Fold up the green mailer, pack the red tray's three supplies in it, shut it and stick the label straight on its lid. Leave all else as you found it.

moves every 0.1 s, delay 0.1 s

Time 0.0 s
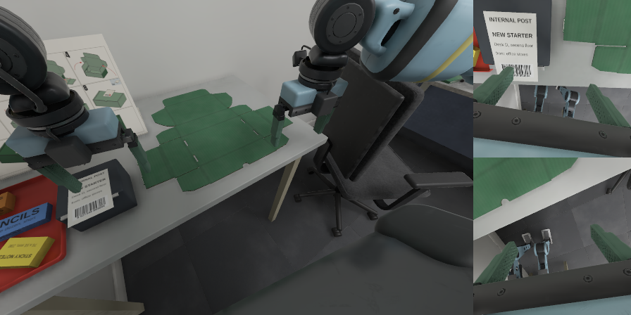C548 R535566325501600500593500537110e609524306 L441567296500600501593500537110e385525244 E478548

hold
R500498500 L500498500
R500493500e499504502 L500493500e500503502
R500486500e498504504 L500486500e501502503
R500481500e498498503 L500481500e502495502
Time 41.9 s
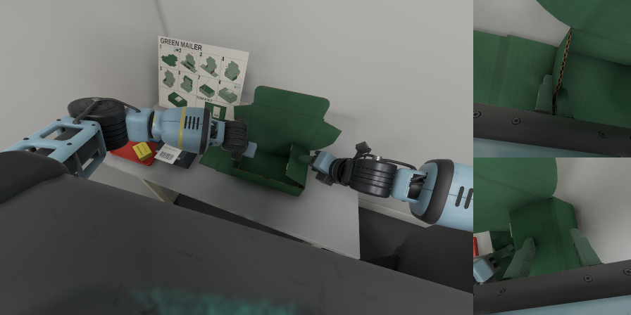C555 R557620328479574564582549471054e628552249 L506637351514591539594500466002e425567319 E516555

R498512502494500483500
R500514501493500482496e478492528
R502516501493500481500e476493528
R504517500493500482493e476496525
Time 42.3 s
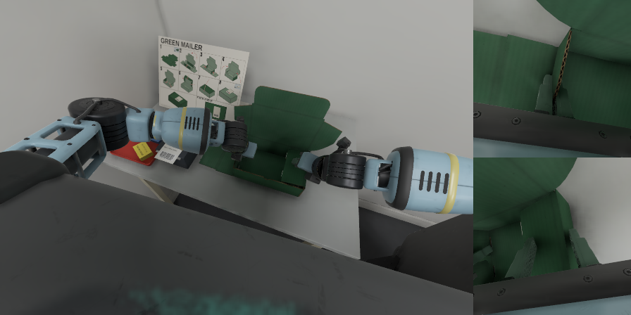C555 R556624329498582557592525468050e620550261 L506637351514591540594500466002e425567319 E516555

R505518499493500484500e478499521
R506518499495500486490
R509519498500500490500
R510520497503500495492
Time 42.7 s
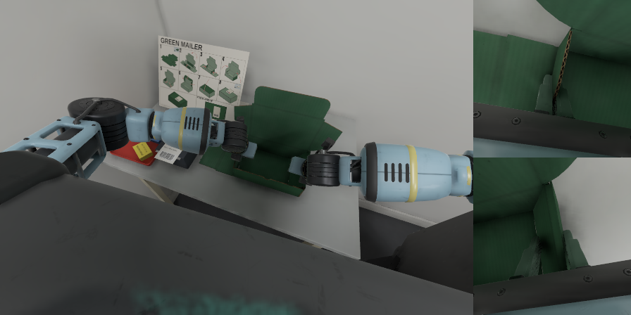C555 R558632328517583552595501467034e610550270 L506637351514591540594500466002e425567319 E516555

R509518498
R506514499501501499500
R506507499
R506501499499501499473e500496501
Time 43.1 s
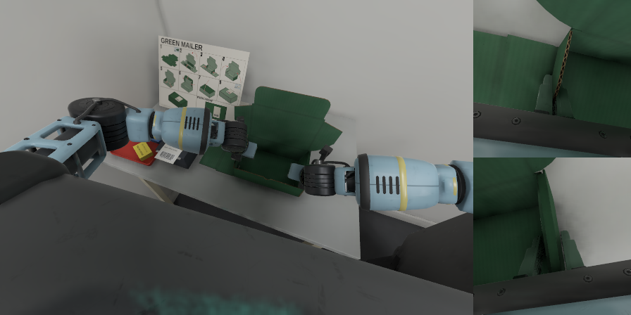C555 R559635328517582555595502467027e611554269 L506637351514591540594500466002e425567319 E516555

R505500499
R504500500500500498500
hold
hold
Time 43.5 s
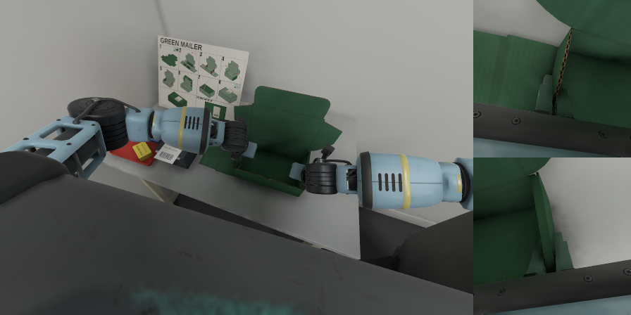C555 R560635327519583553594501466010e610552269 L506637351514591539594500466002e425567319 E516555

hold
R500506501501499500497
R500510501
R500513501
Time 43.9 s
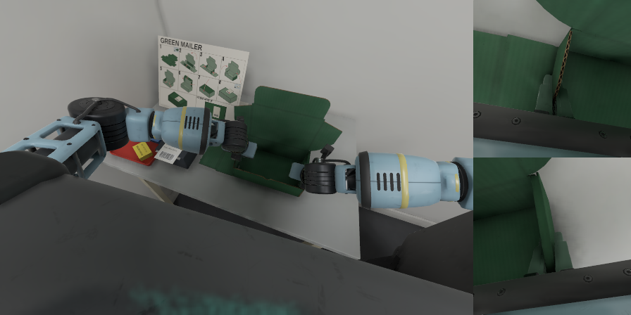C555 R560635327520582553594500466009e610552270 L506637351514591539594500466002e425567319 E516555

R500516501501499500508
R500518501
R500518501
R500519501
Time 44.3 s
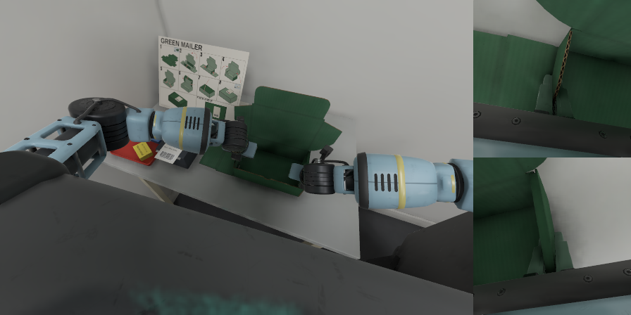C555 R560636328520583553594500465010e610553270 L506637351514591539594500466002e425567319 E516555

R500521502502499500500
R500521502
R500522502
hold
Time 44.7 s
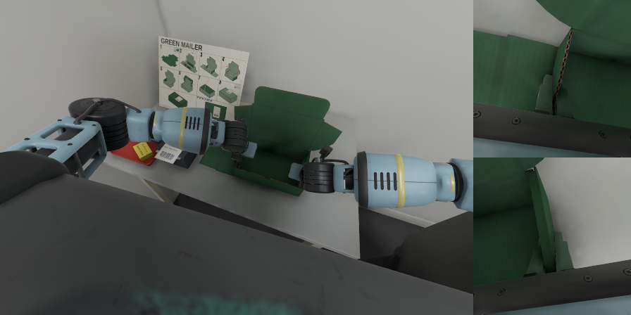C555 R560636328519583552594500465010e610553270 L506637351514591540594500466002e425567320 E516555

R501522502
hold
R501521502
R501515502
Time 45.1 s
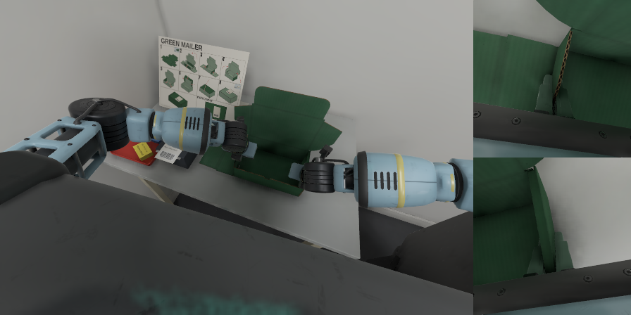C555 R560636328519584551594500465010e610553270 L506637351514591540594500466002e425567320 E516555

R501508503
R501503503e500501500
R500499503
R500499503
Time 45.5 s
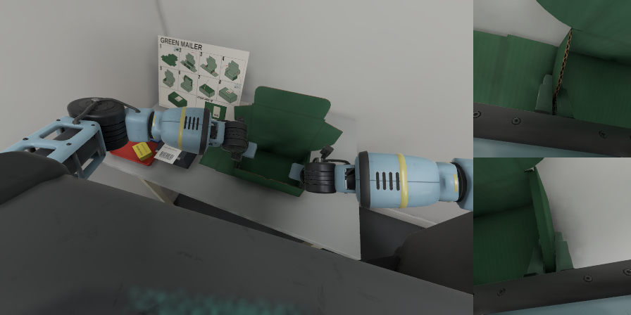C555 R560636327519584551594500465010e610553269 L506637350514591539594500466002e425567319 E516555

hold
hold
hold
R500504502
R500507501
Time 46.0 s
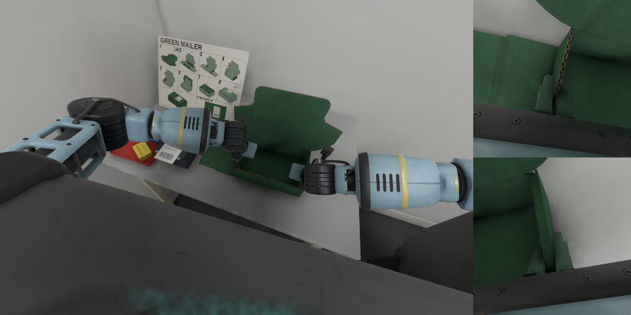C555 R560635327520583553594500465010e610552269 L506637350514591539594500466002e424567319 E516555

R500510501
R500513501
R500515501
R500517501
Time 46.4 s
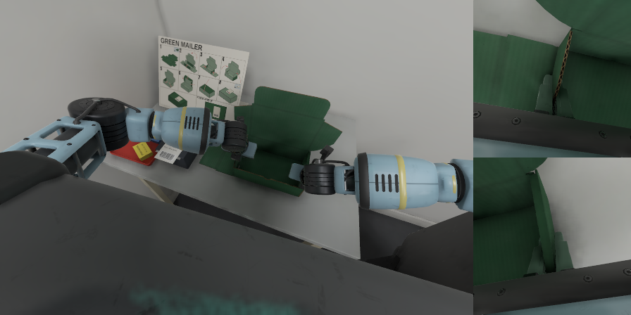C555 R560636328520582553594500465010e610553270 L506637351514591539594500466002e425567319 E516555

R500519501
R501521501
R501523501
R501525501
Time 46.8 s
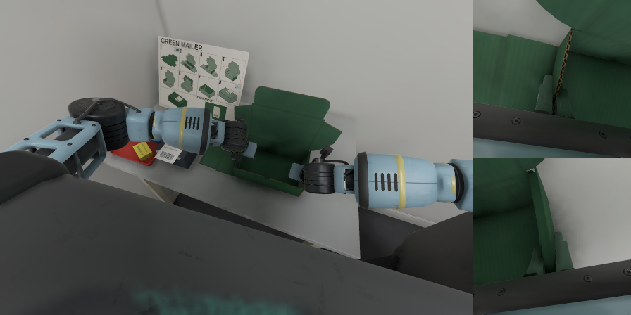C555 R560636328519583552594500465010e610553270 L506637351514591539594500466002e425567320 E516555

R501525502
R501502503500500500500 L501502503500500500500
R501502503500500500500
hold
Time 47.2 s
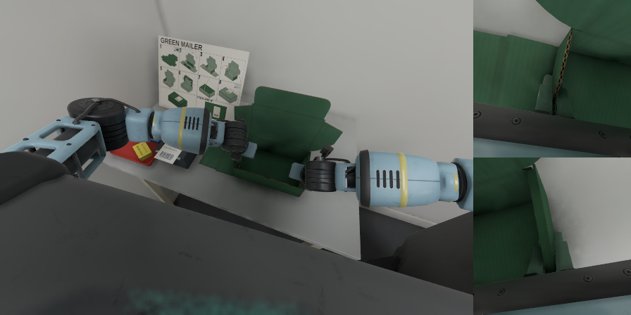C555 R560636326518585549594500465010e610553269 L506637350514591539594500466002e424566318 E516555

hold
hold
R500505501504499499500
R499508501506499498500 L500503500500500500500
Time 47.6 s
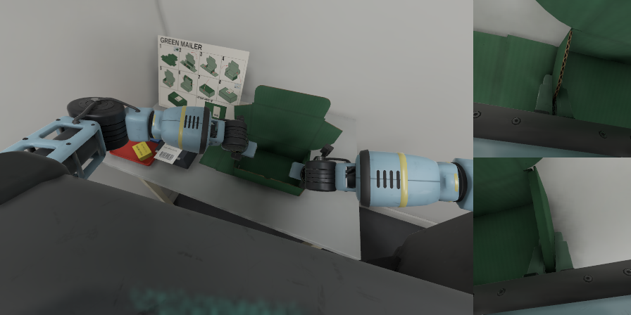C555 R560636327519584551594500465010e610553269 L506637351514591539594500466002e425566319 E516555

R499511500
R499514499
R499517499
R499519499503499499500e495511501
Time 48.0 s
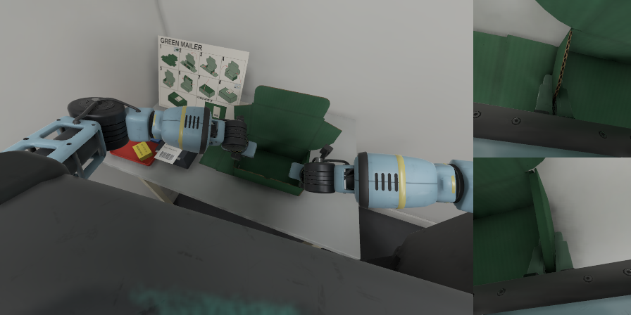C555 R560636328519583553594500465010e610554269 L506637351514591539594500466002e425567319 E516555

R500521499
R500523499
R500526499
R500529499
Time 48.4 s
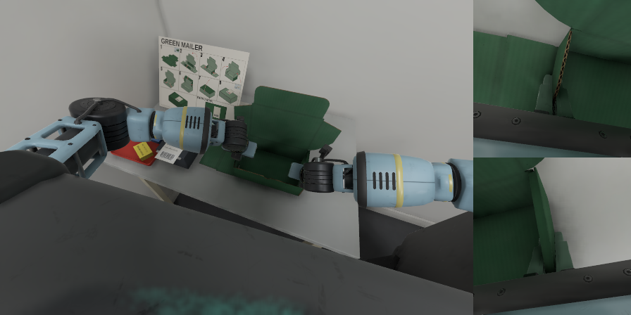C555 R560637328519583552594500466010e610554270 L506638352514591539594500466002e425567319 E516555

R501502502500500500500 L501502502500500500500
R501501502500500500500
R501501505
hold
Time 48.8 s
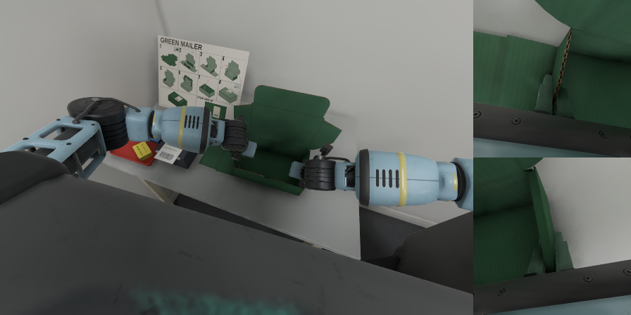C555 R560636327519584550594500466010e610553269 L506637351514591539594500466002e425566318 E516555

hold
R500503501501500500490 L500501501500500500512
R500503501503499499500 L501499501
R500503501505499499500 L501497502
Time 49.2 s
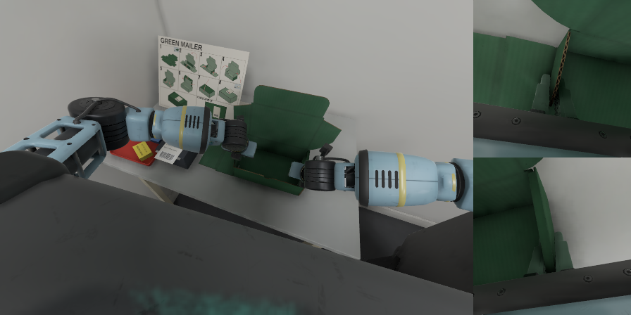C555 R560636328518584551594500466009e610554269 L506637351514591539594500466014e425567319 E516555

L500496501
R501505501503500499500 L500492502
R501505501 L500475503500500498500
L500458504499499497486
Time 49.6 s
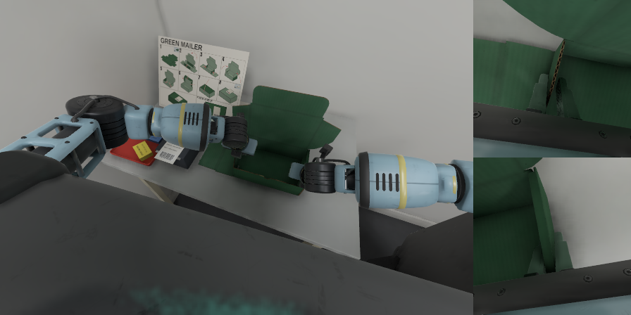C555 R559636328518583553594500467009e610554269 L506631352515591539594499466014e423564319 E516555

L497455502497499498500e490475504
L492463497494500500500
L482478487486500505500
L472490478479500509500
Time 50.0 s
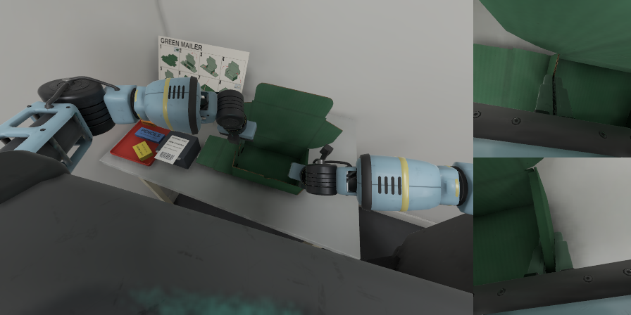C555 R559635328516582555595503468009e611554268 L503616351515593533594496467000e420557320 E516555

L468503474477500511500
L471511475479501510500
L482528484486501507500
L494543494e506517498
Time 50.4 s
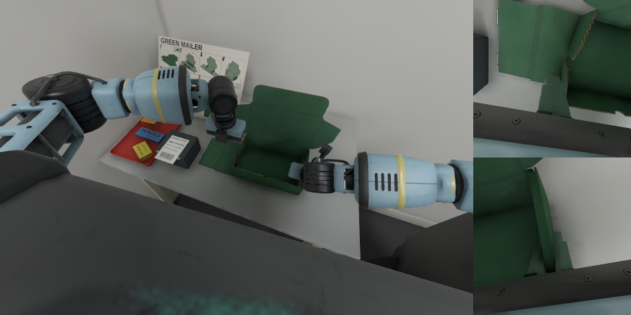C555 R559636328519583553594500467009e610554269 L491618341502600503594499467000e416554320 E516555

L506545499e514518499
L517536500
L532522497
L542508492
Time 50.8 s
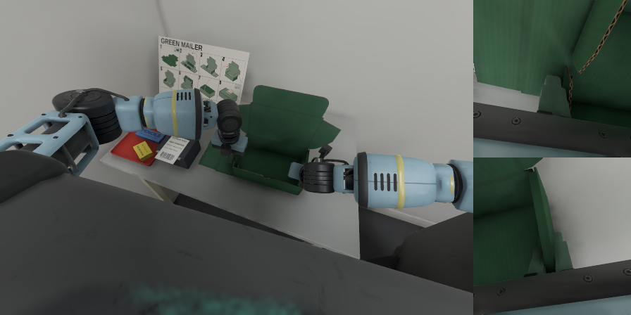C555 R559636328519583553594500467009e610554269 L495635340500600500594500467000e421562319 E516555

L540500478
L531500467e523503501
L517500475500500500500
L504500494
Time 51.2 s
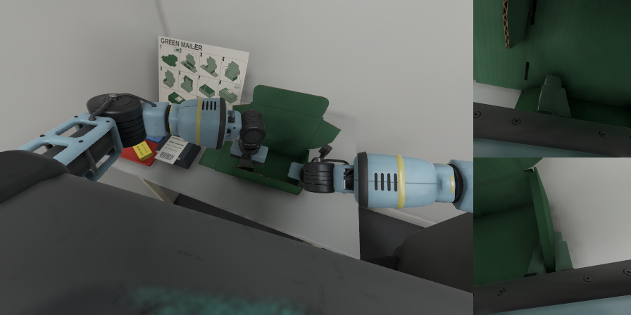C555 R559636328518583553594500467009e610554269 L511635330500600501594500466000e435565320 E516555

L489501517
L477501531
L466499529
L460494518
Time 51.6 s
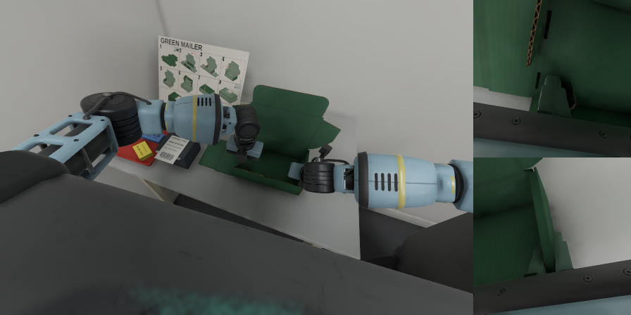C555 R559636328518583553594500467009e610554269 L504635338500600500594500467000e432564320 E516555

L465483506e466486498
L473472499e472481499
L484464497e479480500
L491463498501499499500e485482500
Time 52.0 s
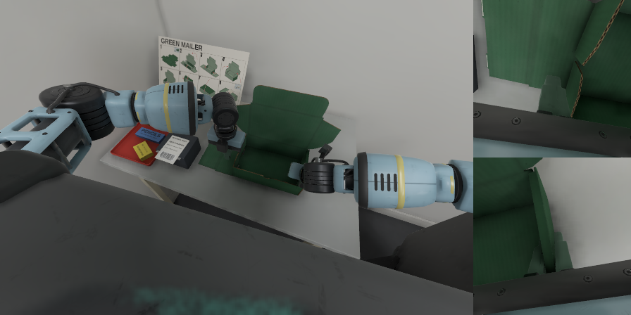C555 R559636328518583553594500467009e610554269 L490624340501600501594500467000e416557319 E516555

L498471506507499496500
L501482514513499492500
L504492520519498488500
L506496525523498485500
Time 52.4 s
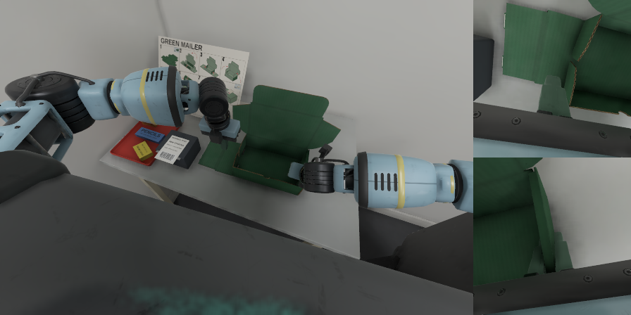C555 R559636328518583553594500467009e610554269 L489615344509598515595496468000e411554318 E516555

L506498525523498485500
R504505499 L505497523521498486500
R512505496504500502500e511501490 L499498516513499490500
R522505493505500506500e522500480 L492500508504500494500
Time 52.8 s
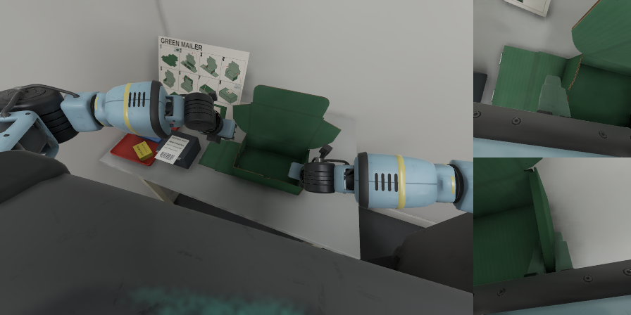C555 R561636328517583554594503466009e612554267 L491614354529584546594486468000e401558313 E516555

R528505491505499507500 L490501504499500495500
R530505490505499507500 L490502503498500496500
R530505491505500507500 L489501504499500496500
R527505492505500507500 L489502505499500497500
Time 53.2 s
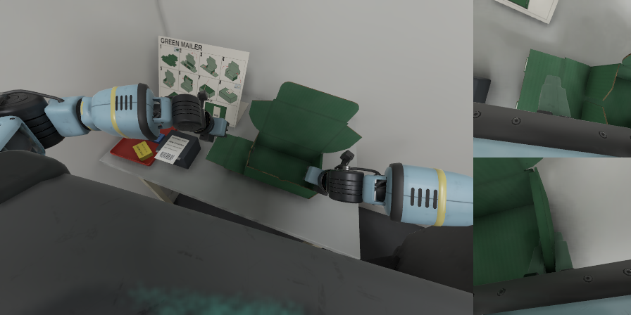C555 R570636324507582557593515467009e621553258 L487614355534583545592480468000e395558311 E516555

R518504495 L494501503
R509504497503499500500
hold
L500501500
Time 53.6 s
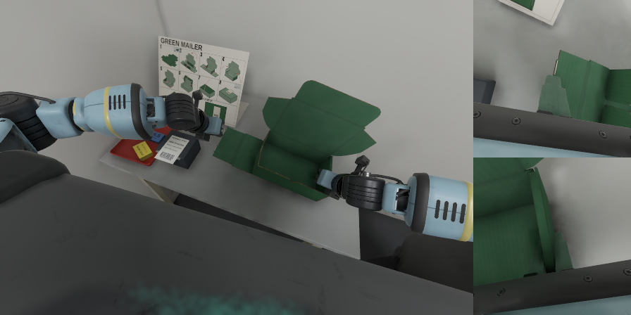C555 R575636323502580560592522467009e627553250 L484614356536582544592477468000e392558309 E516555

hold
hold
L501501500
hold
L501501500
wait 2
R511505497502500501500 L496501502499500498500e495496497
R517505495503500503500 L493503503499500497500
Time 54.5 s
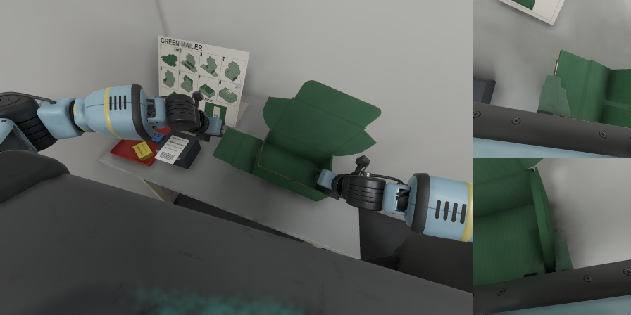C555 R575636323502580560592522467009e627553250 L485615356535582544592478468000e392558309 E516555

R515505495503499502500 L500511500499500498500
L511523496
L516526495
L516524495
